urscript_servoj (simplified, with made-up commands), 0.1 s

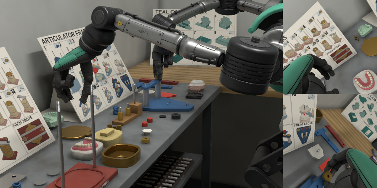R joints 116 29 -108 100 76 -105 137, 525 -141 98, 1 1 -100, 35 -94 0, 14, tips 10 32 123, 24 62 124, 6 61 124, -10 43 56, -22 42 51. L joints 85 87 -62 102 82 -67 16, 526 440 174, 0 0 -100, -100 1 0, 28, tips 15 -26 124, 23 -69 125, 6 -68 125, -10 -40 66, -21 -39 59. Torso joints 199. Base. Camera -33 1378 479, 37 -89 -27, -93 -38 -1
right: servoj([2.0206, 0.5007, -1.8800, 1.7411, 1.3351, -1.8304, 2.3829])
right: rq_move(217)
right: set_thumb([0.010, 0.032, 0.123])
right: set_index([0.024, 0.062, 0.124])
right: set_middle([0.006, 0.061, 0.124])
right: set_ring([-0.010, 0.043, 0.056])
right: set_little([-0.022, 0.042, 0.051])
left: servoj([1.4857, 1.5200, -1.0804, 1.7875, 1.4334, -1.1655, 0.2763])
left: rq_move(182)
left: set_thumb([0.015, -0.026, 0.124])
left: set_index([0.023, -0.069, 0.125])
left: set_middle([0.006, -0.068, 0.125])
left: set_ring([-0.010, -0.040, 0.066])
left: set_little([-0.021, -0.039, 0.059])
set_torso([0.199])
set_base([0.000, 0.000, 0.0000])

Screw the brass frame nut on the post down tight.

right: servoj([2.1056, 0.3300, -2.0398, 1.4928, 1.6607, -1.8576, 2.6824])
right: rq_move(255)
right: set_thumb([0.021, 0.049, 0.118])
right: set_index([0.022, 0.055, 0.122])
right: set_middle([0.006, 0.054, 0.121])
left: servoj([1.4855, 1.5153, -1.0812, 1.7823, 1.4325, -1.1659, 0.2752])
left: rq_move(180)
left: set_ring([-0.010, -0.040, 0.065])
